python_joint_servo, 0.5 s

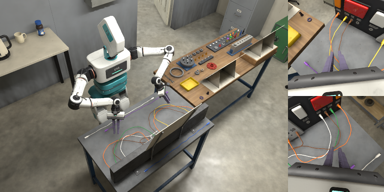R joints 102 43 -116 122 -119 83 -51, 465 -241 99, 39 -28 -88, -69 -72 -8, 19. L joints 104 51 -120 120 -120 82 -62, 475 308 100, 37 34 -87, 69 -73 0, 19. Torso joints 383. Base. Camera 1400 -822 1716, -50 45 -74, 63 77 4
right.servo_j([1.775, 0.756, -2.024, 2.137, -2.071, 1.455, -0.895])
right.gripper.move(0.019)
left.servo_j([1.816, 0.890, -2.087, 2.101, -2.093, 1.433, -1.082])
left.gripper.move(0.019)
torso.move(0.383)
base.move(0.000, 0.000, 0.000)

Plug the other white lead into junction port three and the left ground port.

right.servo_j([1.807, 1.021, -2.116, 2.290, -2.073, 1.577, -0.712])
left.servo_j([1.754, 0.775, -2.054, 2.219, -1.978, 1.645, -0.570])
